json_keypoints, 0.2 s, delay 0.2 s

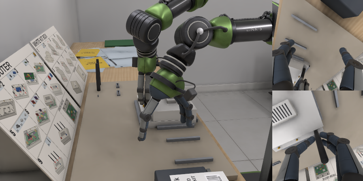R 533 74 106, 4 14 -99, 31 94 14, 12, tips 0 -15 145, 12 14 146, -12 14 146. L 511 258 108, 0 0 -100, 91 42 0, 122, tips 0 70 145, 12 -69 146, -12 -69 146. Base. Camera 643 804 435, -10 -92 -38, -99 11 -1
{"right": {"points": [527.8, 57.4, 224.7, 527.9, 58.6, 103.6, 537.8, 88.9, 108.2], "thumb": [0.0, -15.4, 145.3], "index": [11.5, 13.9, 146.4], "middle": [-11.5, 13.9, 146.4]}, "left": {"points": [511.2, 257.9, 228.1, 575.7, 287.4, 107.9, 446.6, 227.7, 108.2], "thumb": [0.0, 70.5, 145.3], "index": [11.5, -68.9, 146.5], "middle": [-11.5, -69.0, 146.3]}, "base": [0.0, 0.0, 0.000]}

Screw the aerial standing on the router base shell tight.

{"right": {"points": [546.3, 62.2, 223.5, 545.9, 63.5, 102.4, 524.0, 86.3, 107.0], "thumb": [0.0, -15.6, 145.2], "index": [11.5, 13.8, 146.4], "middle": [-11.5, 13.6, 146.4]}, "left": {"points": [511.2, 257.8, 228.1, 575.6, 287.4, 108.0, 446.6, 227.7, 108.3], "thumb": [0.0, 70.2, 145.4], "index": [11.5, -68.8, 147.3]}, "base": [0.1, 0.0, 0.000]}
